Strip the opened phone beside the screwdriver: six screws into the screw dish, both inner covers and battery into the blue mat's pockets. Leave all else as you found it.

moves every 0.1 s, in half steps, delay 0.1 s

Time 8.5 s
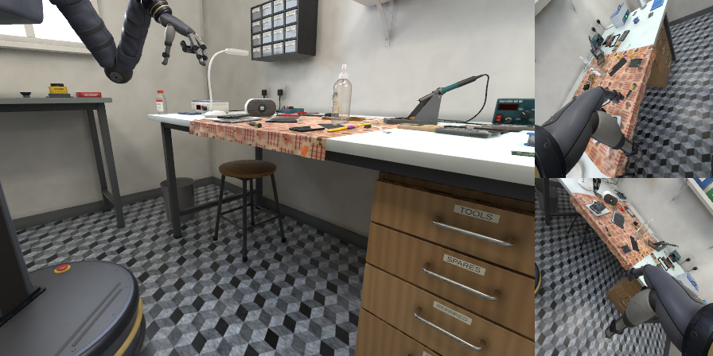C517 R464458345500600500549500587096t515488623i524605624m506606625r490540566l479539560e392445294 L434472478500600500400500506096t515512623i523394624m506394625r490460567l479461560e362475518

R472496451500538500500
R473496449500536500500
R473496449500536500500
R473498449500536500500
R472498451500536500500
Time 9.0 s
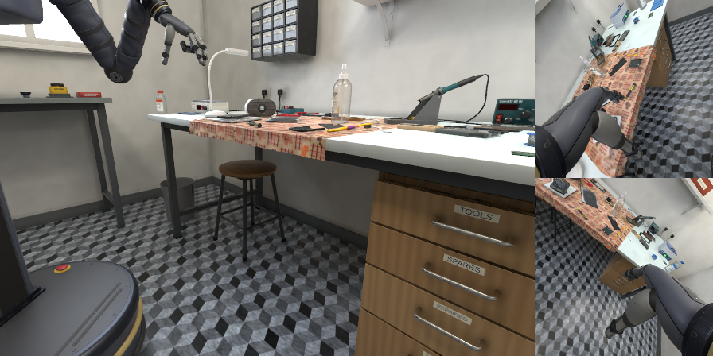C517 R457456331500600500577500564096t515488623i524605624m506606625r490540566l479539560e375442283 L434472478500600500400500506096t515512623i523394624m506394625r490460567l479461560e362475518

R472496451500538500500
R473496449500538500500
R473496449499536502500
R473496449499536502500
R472498451500536500500
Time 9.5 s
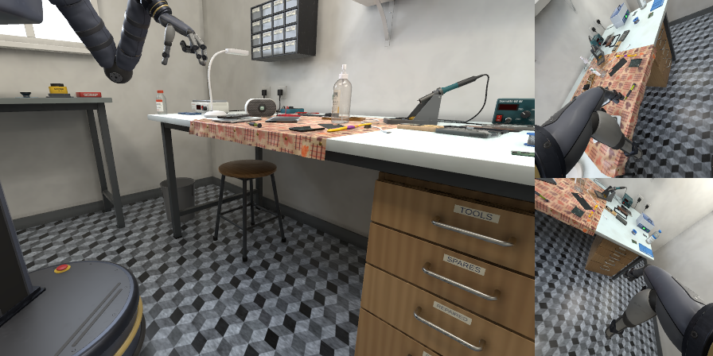C517 R449456317500600500594500533096t515488623i524605624m506606625r490540566l479539560e359433275 L434472478500600500400500506096t515512623i523394624m506394625r490460567l479461560e362475518

R470498450500538500500
R472496451500536500500
R474494452500536500500e455342504
R474494452500536500500
R473494449500538500500
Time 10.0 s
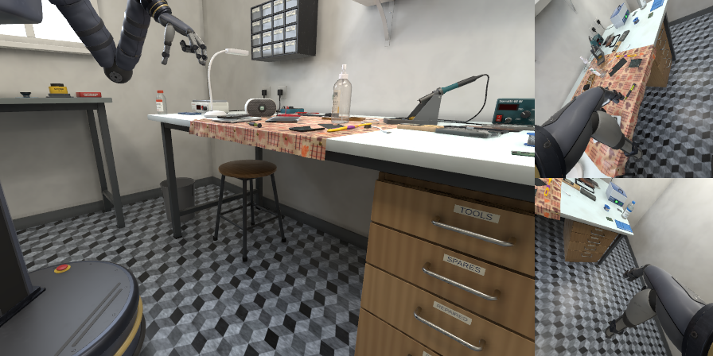C517 R441455304500600500600500498096t515488623i524605624m506606625r490540566l479539560e343401272 L434472478500600500400500506096t515512623i523394624m506394625r490460567l479461560e362475518

R471498448500538500500
R473498447500538500500
R473496449500536500500
R472496451500536500500
R472496451499538502500
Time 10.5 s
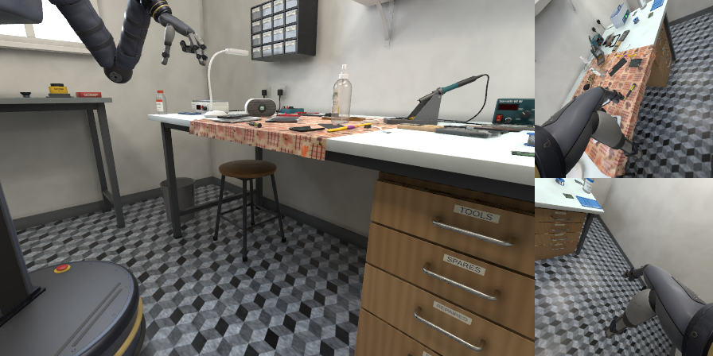C517 R434454289500600500593500463096t515488623i524605624m506606625r490540566l479539560e336385276 L434472478500600500400500506096t515512623i523394624m506394625r490460567l479461560e362475518

R474496455499534502500
R485498471500520500500
hold
hold
hold
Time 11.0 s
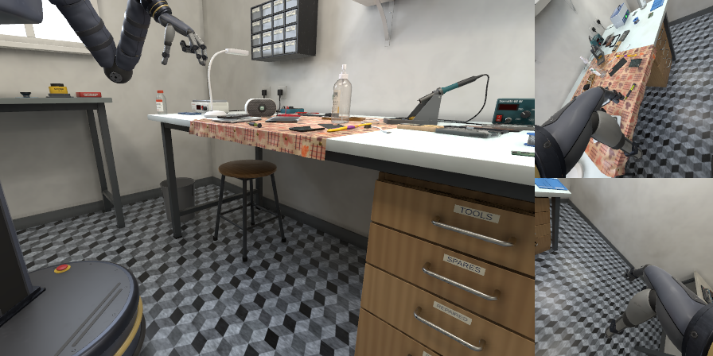C517 R429453280500600500582500442096t515488623i524605624m506606625r490540566l479539560e332381278 L434472478500600500400500506096t515512623i523394624m506394625r490460567l479461560e362475518

R500500500 B504500500
B516500500
B531500500
B538500500
B534500500
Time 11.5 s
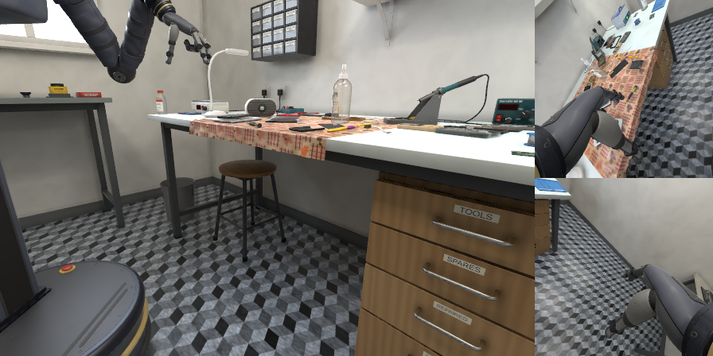C517 R434452280501600500582499443096t515488623i524605624m506606625r490540566l479539559e339381278 L439471477501600500400501506096t515512623i523394624m506394625r490460567l479461560e369475518

B521500500
B507500502
B502500506
B504500513
B508500521
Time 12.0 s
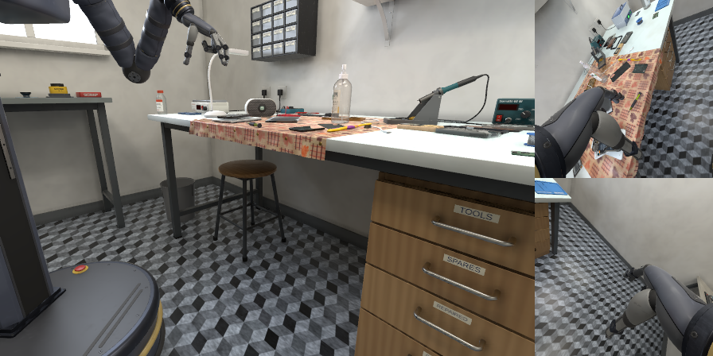C517 R446453280500600500582500443096t515488623i524605624m506606625r490540566l479539559e351381277 L450472477500600500400500505096t515512623i523394624m506394625r490460567l479461560e379475517

R513506501 B512500528
R508502503 B516501535
L496498502 B519501541
B521501546
B523501550
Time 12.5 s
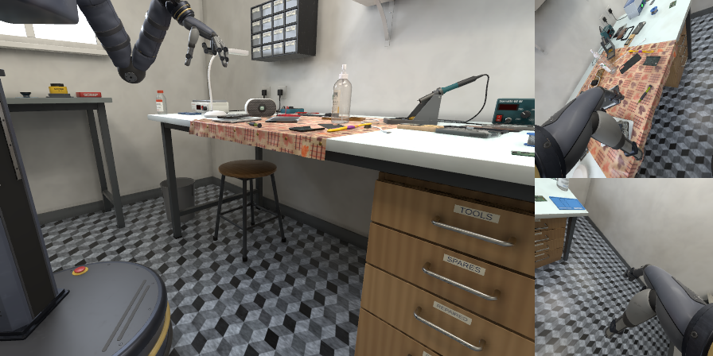C517 R469453293500600500588500453096t515488623i524605624m506606625r490540566l479539559e374381278 L449472489500600500400500494096t515512623i523394624m506394625r490460567l479461560e373475520

L503502502 B525501556
B528502562
R501498503 B530502567
B532502569
R501500503 B533502572
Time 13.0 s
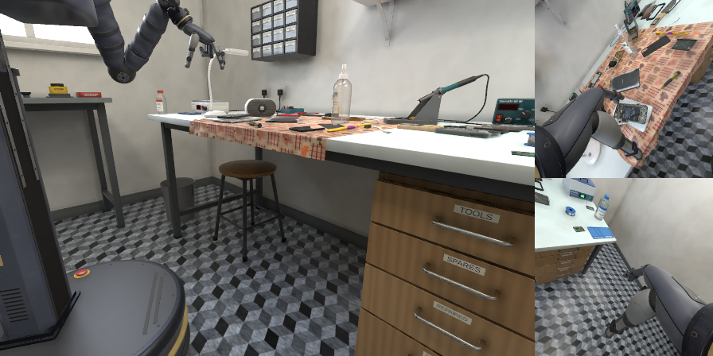C517 R507453324500600500597500474096t515488623i524605624m506606625r490540566l479539559e418381288 L443472510500600500404500471096t515512623i523394624m506394625r490460567l479461560e362475524

B534503577
B535503579
B536503579
B537503579
B537503581
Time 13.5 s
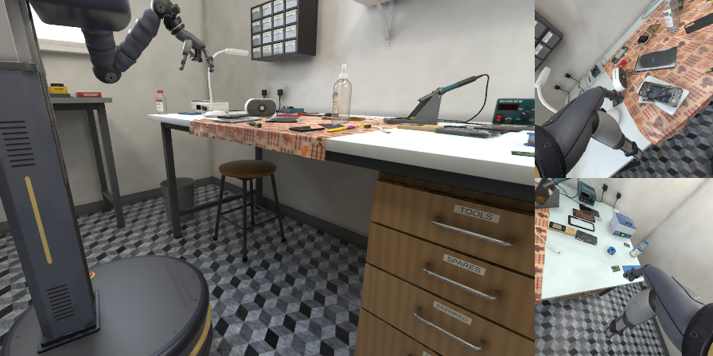C517 R545453376500600500600500504096t515488623i524605624m506606625r490540566l479539559e470381316 L429472536500600500417500444096t515512623i523394624m506394625r490460567l479461560e347475524

B537503581
L497500501 B536503581
B536503580
B535503578
B534503575
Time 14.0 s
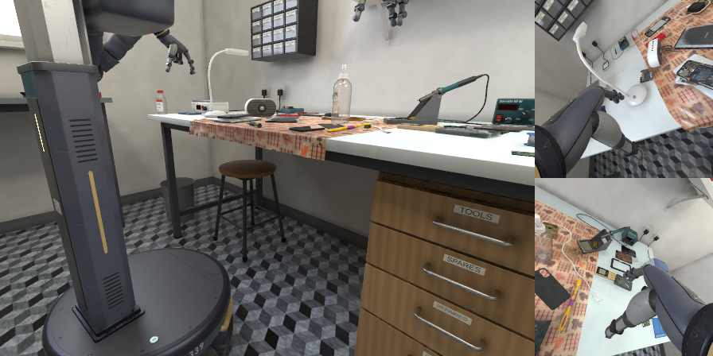C517 R566453442500600500594500535096t515488623i524605624m506606625r490540566l479539559e514381361 L405472557500600500439500421096t515512623i523394624m506394625r490460567l479461560e331475520

B533503571
B531503567
L500500500 B529502564
B527502559
B525502555
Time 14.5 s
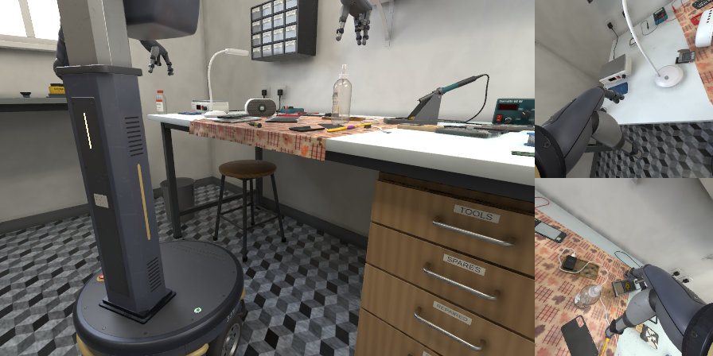C517 R567453502500600500580500560096t515488623i524605624m506606625r490540566l479539559e539381410 L381472569500600500463500407096t515512623i523394624m506394625r490460567l479461560e320475513

B523502550
B520502544
R499498497 B517502538
R500498496 B514501532
B512501525
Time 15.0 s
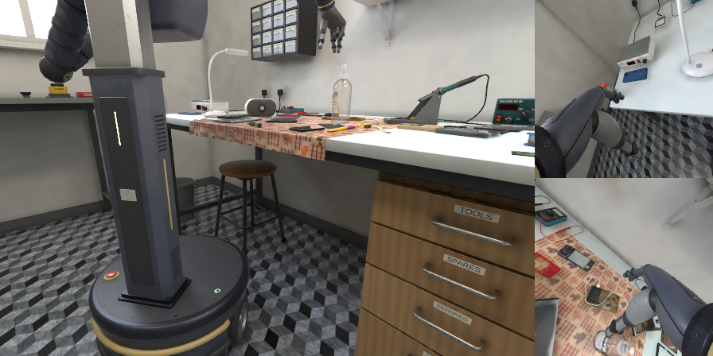C517 R558453542500600500568500574096t515488623i524605624m506606625r490540566l479539559e548381446 L363472573500600500481500402096t515512623i523394624m506394625r490460567l479461560e313475506

L501498498 B509501519
R501500498 B505501513
R502500497 L503500499 B502501507
hold
hold
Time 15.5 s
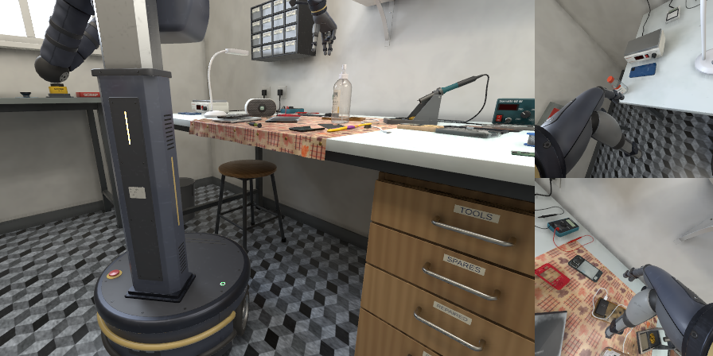C517 R554453555500600500563500578096t515488623i524605624m506606625r490540566l479539559e549381458 L357472574500600500487500401096t515512623i523394624m506394625r490460567l479461560e312475505

hold
hold
hold
hold
hold
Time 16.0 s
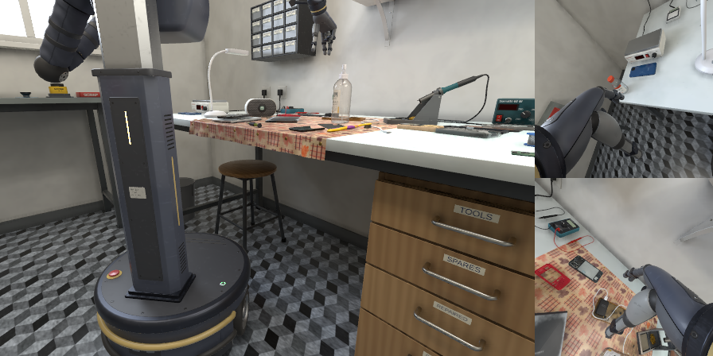C517 R553453555500600500563500578096t515488623i524605624m506606625r490540566l479539559e549381458 L357472573500600500487500401096t515512623i523394624m506394625r490460567l479461560e312475504

hold
R506524539
R511548576
R513556580
R516548567500502500500
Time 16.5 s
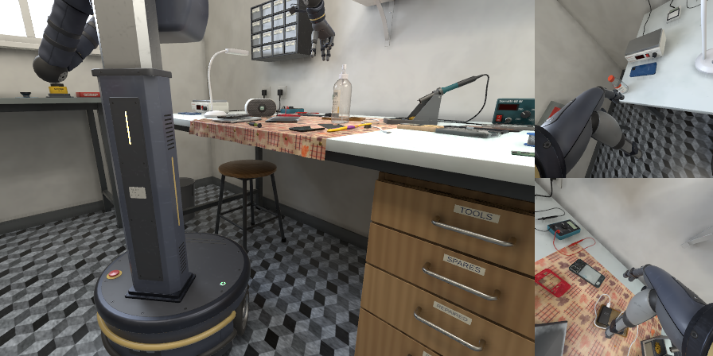C517 R554460565500600500563500578096t515488623i524605624m506606625r490540566l479539559e554393466 L357472573500600500487500401096t515512623i523394624m506394625r490460567l479461560e311475504

R515544562501504498500e501678558
R511548571e479658577
R509550586501500498500
R511560590
R512560589501502498500
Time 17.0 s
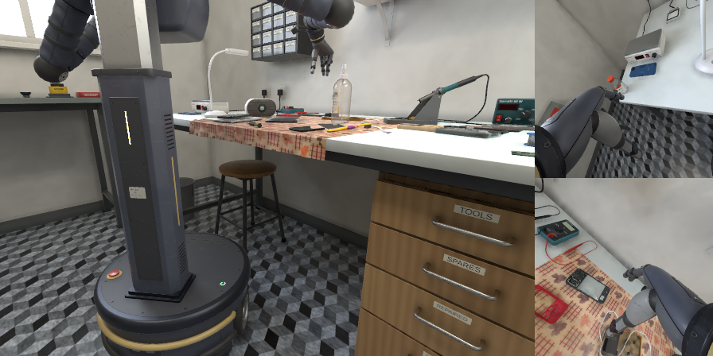C517 R559474585499600500564501577096t515488623i524605624m506606625r490540566l479539559e553436484 L357472573500600500487500401096t515512623i523394624m506394625r490460567l479461560e312475504

R511564579
R510566566
R506570542
R504572519
R503574507
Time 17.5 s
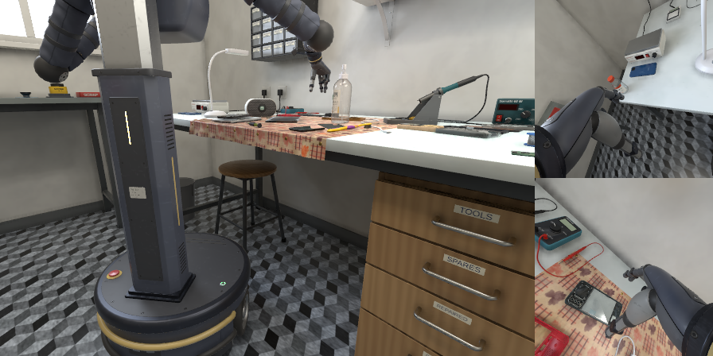C517 R561493602499600499565501576096t515488623i524605624m506606625r490540566l479539559e543450503 L357472573500600500487500401096t515512623i523394624m506394625r490460567l479461560e312475504

R502564501
R502536501
hold
hold
hold
hold
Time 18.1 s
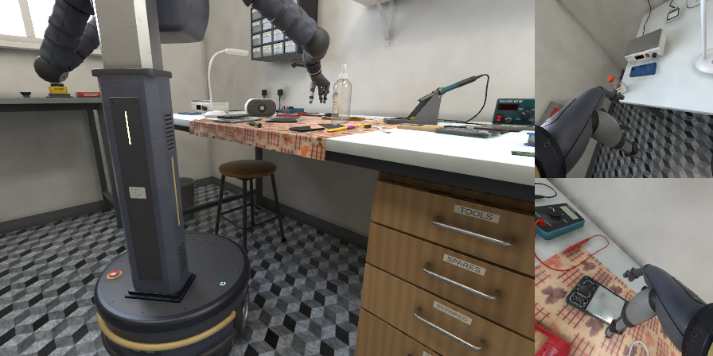C517 R561504603500600500565500576096t515488623i524605624m506606625r490540566l479539559e540454503 L357472573500600500487500401096t515512623i523394624m506394625r490460567l479461560e312475504

hold
R500516500t500505501i500493501m500495500
R500534500
R500542500m500495500
R502540501500502500500t500503501m500499500
R500538500t500510502i500496501m500496501r500500499l500500499
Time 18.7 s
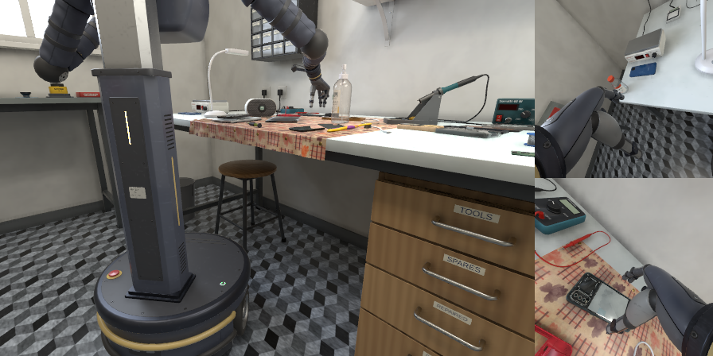C517 R561510603500600500565500576092t515493624i524598625m506602625r490540566l479539559e538456504 L357472573500600500487500401096t515512623i523394624m506394625r490460567l479461560e312475504

R500534500t500502500i499500500m500497500r500501500l500501500
R499524502t500506501i500497501m500497500r500500499
R500516500t500512501i500494501m500494500r500500497l500501498
R500512500t500497500i500501500m500501500r500500501l500499500
R501514498t500494499i500504499r500500501
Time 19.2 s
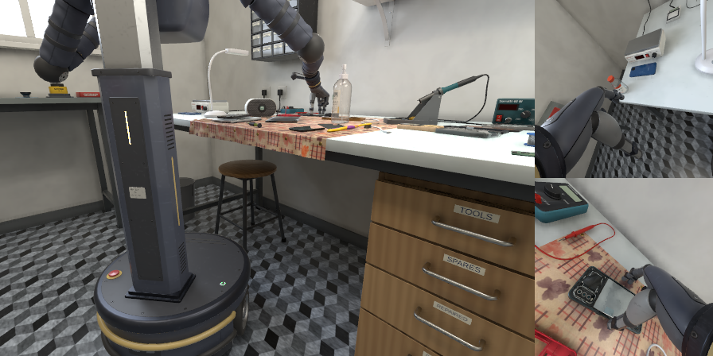C517 R561518603500600500566500576080t515500626i524595626m506597626r490540565l478540559e536459505 L357472573500600500487500401096t515512623i523394624m506394625r490460567l479461560e311475504

Rt500491498l500500501
hold
Rt500499499
Rm500504500
hold
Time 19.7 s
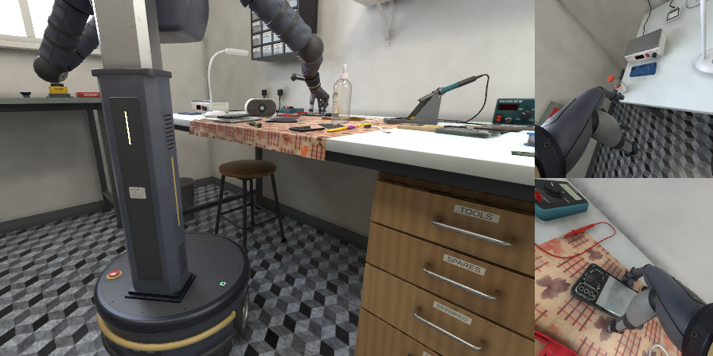C517 R561519603501600501565499576088t515495624i524599625m506597625r490540566l478539559e535460505 L357472573500600500487500401096t515512623i523394624m506394625r490460567l479461560e311475504

R500506500m500505500
Rt500506500i500496500m500497500
Rt500507500i500495500m500495500
hold
Rt500507501i500496500m500494501
Rt500507501i500495500m500494501
hold
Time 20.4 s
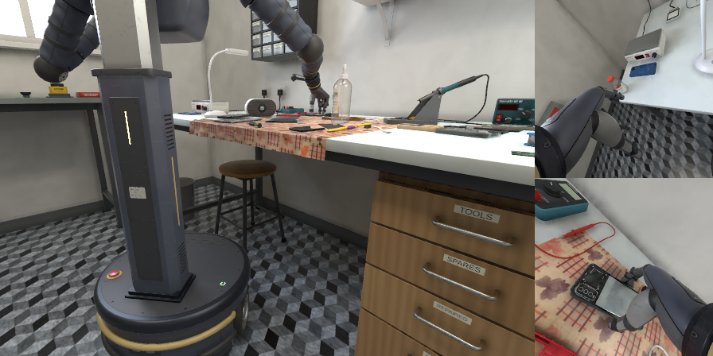C517 R561519603500600501566499576078t515501624i524593625m506595625r490540566l478539559e535460505 L357472573500600500487500401096t515512623i523394624m506394625r490460567l479461560e312475504

Rt500501500i500495500m500495500
Rt500499500i500501500m500495500
Ri500501500m500495500
Rm500495500
hold
Rt500504500i500498500m500498500
Rt500511500i500495500m500495500r500500498l501500499
Rt501518500i499492500m500492500r500500497l501500497
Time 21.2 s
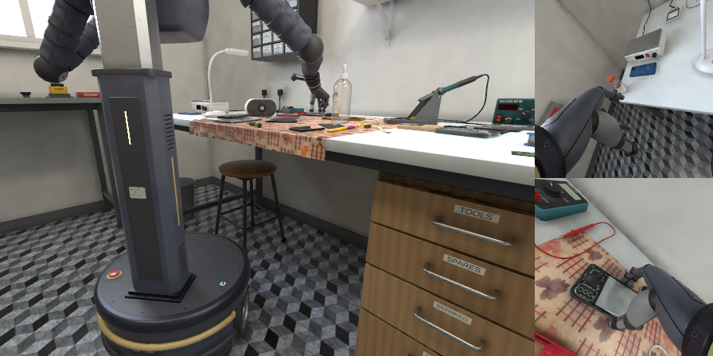C517 R562519603500600501566499576073t515502624i524590625m506591625r490540566l478539559e535460505 L357472573500600500487500401096t515512623i523394624m506394625r490460567l479461560e312475504

Rt501518500i499492501m500491500
Rt501519499i499490500m500489499r500500497
Rr500500497l501501498
Rl501501498
Rr500500497l500501498
hold
R498502499i500491500r500501497l500500498
R498496499
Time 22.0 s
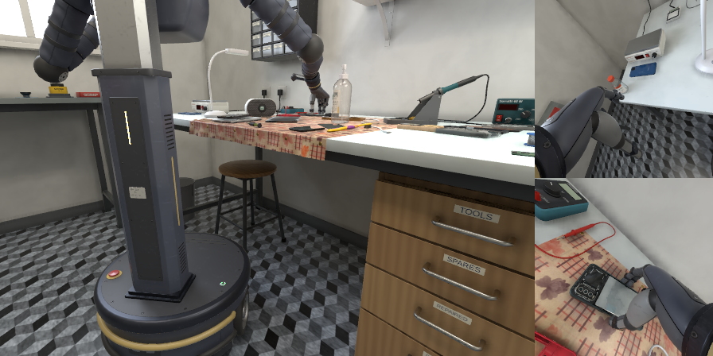C517 R561519603500600500566500576070t515504624i523589625m506589625r490540559l479541554e535460505 L357472573500600500487500401096t515512623i523394624m506394625r490460567l479461560e311475504

R498492499r500501498l500501498
R500488500
R500484500
R500484500r499501499l500500499
R502484501
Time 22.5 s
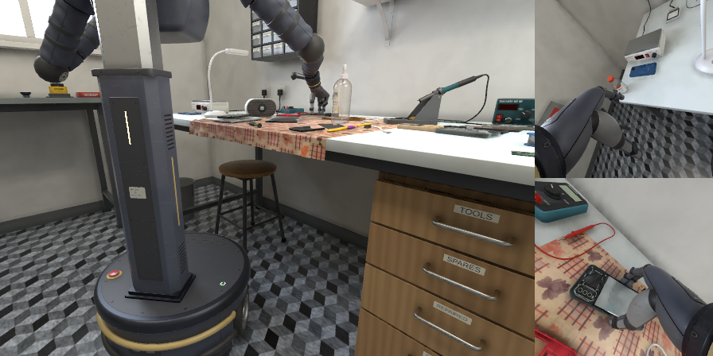C517 R561517603500600500566500575070t515504624i524589625m506589625r490541557l478542552e536459504 L357472573500600500487500401096t515512623i523394624m506394625r490460567l479461560e312475504

R502486501
hold
hold
R498498499
hold
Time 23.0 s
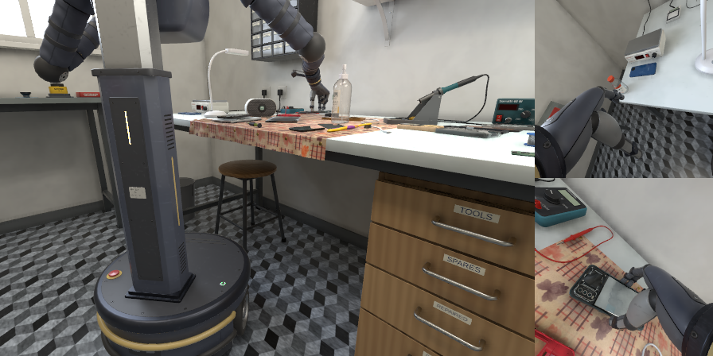C517 R561515603500600500566500575070t515504624i524589625m506589625r490542556l478541551e536458504 L357472573500600500487500401096t515512623i523394624m506394625r490460567l479461560e312475504

hold
R500480500
R500460500e515482495
R499456497t500514498i499489499m500490499r500501499
R499458497t500511498i500489499m500490499
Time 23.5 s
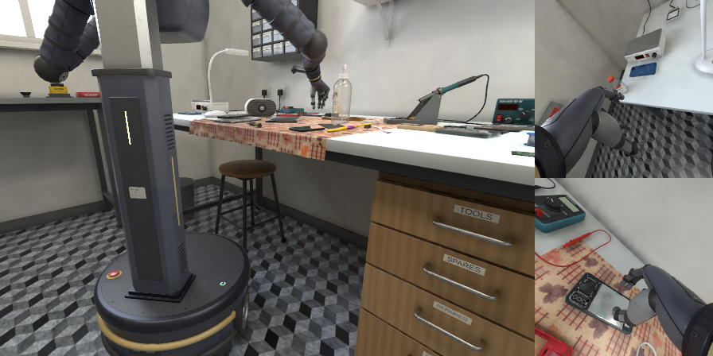C517 R561509603500600500566500575043t516522624i523580625m506580624r490542556l478541551e538456504 L357472573500600500487500401096t515512623i523394624m506394625r490460567l479461560e312475504

R499466497t499499501i500495500m500497501r500498510l501498509
R499482497t499497502i501497501m500498502
Rt499497502i500497501m500498502
Rt500502500i500496500r500500503
R500500500t500504500i500494500m500495500 B500500500
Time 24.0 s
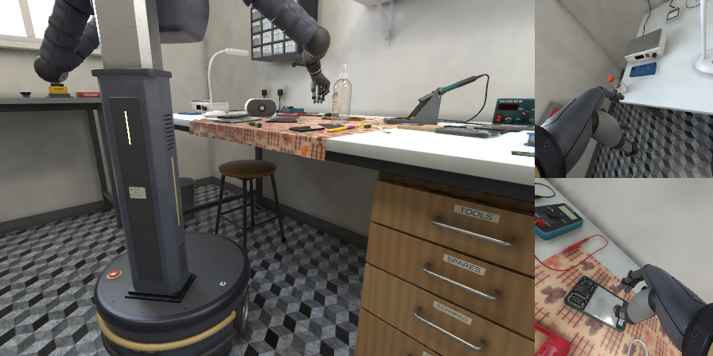C517 R561503602500600500566500575030t515525624i524570626m506571625r490540566l479539560e540454503 L357472573500600500487500401096t515512623i523394624m506394625r490460567l479461560e312475504

Rt500504500i500495500m500495500
Rt500503500i500495500m500495500
Rt500504500i500494500m500495500
Ri500494500m500495500
Rt500504500i500494500m500495500
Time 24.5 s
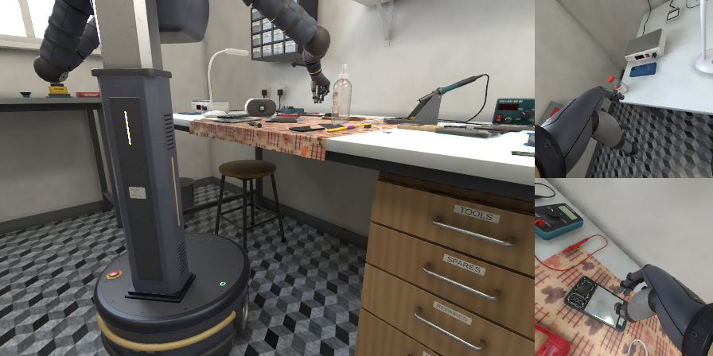C517 R561503602500600500566500575017t515531624i524562626m506564625r490540566l479539560e540454503 L357472573500600500487500401096t515512623i523394624m506394625r490460567l479461560e311475504

Rt500504500i500494500m500495500
Rt500504500i500494500m500495500
Rt500504500i500494500m500495500
Rt500504500i500495500m500494500
Rt500502500i500498500m500497500
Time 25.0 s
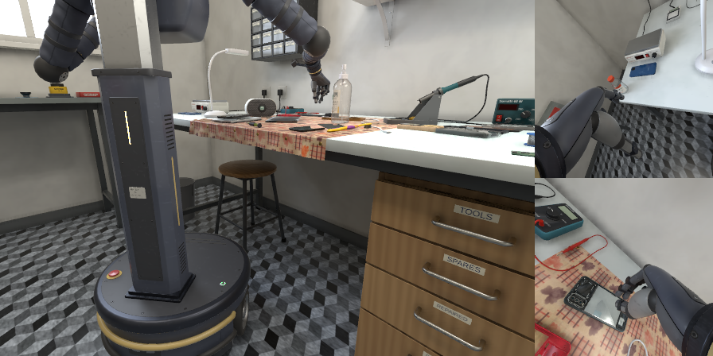C517 R561503602500600500566500575003t515536624i524553626m506556626r490540566l479539560e540454503 L357472573500600500487500401096t515512623i523394624m506394625r490460567l479461560e311475504

R498500499500490500500t500491500i500514500m500510500
R497502498500474500500t500482500i501521499m500520499
R498504496500466500500t500475500i501526500m500524500
R499504497502464501500t500473500i500527499m500527500
R497502498502464501500t500472500i499528499m500527500
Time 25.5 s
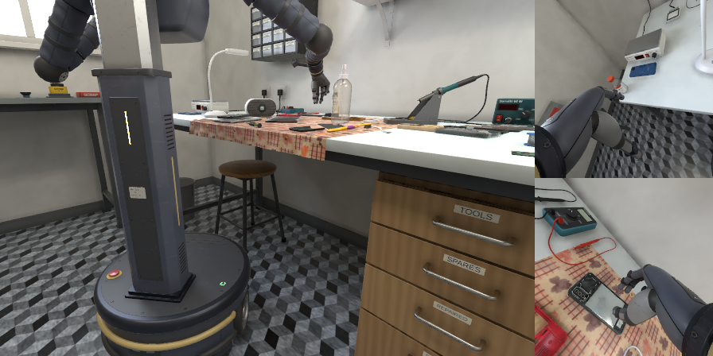C517 R561504602500600500550500587042t515518625i525575626m506576625r490540566l479539560e542453501 L357472573500600500487500401096t515512623i523394624m506394625r490460567l479461560e312475504

R497502498501464498500t500475499i499527498m500527500
R498504496501462498500t500483498
R497504498502462501500
R497504498502464501500
R497502498500464500500
